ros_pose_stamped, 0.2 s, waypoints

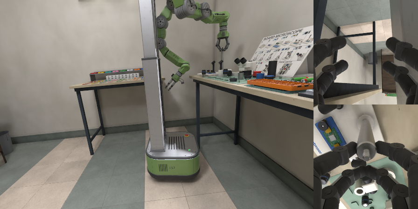R 484 200 1032, 1 1 -100, 98 -19 1, 18, tips 18 -16 145, 18 18 146, -18 4 146, -18 -6 145. L -11 205 731, -67 7 -74, -11 -99 0, 50, tips 18 33 147, 18 -33 147, -18 -33 147, -18 33 147. Base. Camera 47 -1208 943, -13 96 -26, 99 11 -8
right_pose: {position: {x: 0.4839, y: 0.2000, z: 1.0318}, orientation: {x: -0.773, y: -0.635, z: -0.005, w: 0.001}}
right_gripper: {position: 0.0178}
right_thumb: {thumb_x: 0.0182, thumb_y: -0.0158, thumb_z: 0.1455}
right_index: {index_x: 0.0184, index_y: 0.0180, index_z: 0.1455}
right_middle: {middle_x: -0.0184, middle_y: 0.0035, middle_z: 0.1457}
right_ring: {ring_x: -0.0184, ring_y: -0.0057, ring_z: 0.1452}
left_pose: {position: {x: -0.0108, y: 0.2054, z: 0.7308}, orientation: {x: -0.931, y: 0.050, z: 0.360, w: 0.021}}
left_gripper: {position: 0.0498}
left_thumb: {thumb_x: 0.0184, thumb_y: 0.0330, thumb_z: 0.1465}
left_index: {index_x: 0.0184, index_y: -0.0328, index_z: 0.1469}
left_middle: {middle_x: -0.0184, middle_y: -0.0328, middle_z: 0.1469}
left_ring: {ring_x: -0.0184, ring_y: 0.0328, ring_z: 0.1469}
base: {forward: 0.0000, left: 0.0000, turn_left: 0.000}

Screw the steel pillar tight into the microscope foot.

right_pose: {position: {x: 0.4838, y: 0.2002, z: 1.0300}, orientation: {x: -0.773, y: -0.635, z: -0.006, w: 0.001}}
right_gripper: {position: 0.0032}
right_thumb: {thumb_x: 0.0182, thumb_y: 0.0105, thumb_z: 0.1321}
right_index: {index_x: 0.0184, index_y: -0.0197, index_z: 0.1234}
right_middle: {middle_x: -0.0184, middle_y: -0.0335, middle_z: 0.1174}
right_ring: {ring_x: -0.0184, ring_y: 0.0298, ring_z: 0.1192}
left_pose: {position: {x: -0.0111, y: 0.2052, z: 0.7308}, orientation: {x: -0.931, y: 0.050, z: 0.360, w: 0.021}}
left_gripper: {position: 0.0502}
left_thumb: {thumb_x: 0.0184, thumb_y: 0.0329, thumb_z: 0.1465}
left_index: {index_x: 0.0184, index_y: -0.0331, index_z: 0.1470}
left_middle: {middle_x: -0.0184, middle_y: -0.0331, middle_z: 0.1470}
left_ring: {ring_x: -0.0184, ring_y: 0.0331, ring_z: 0.1470}
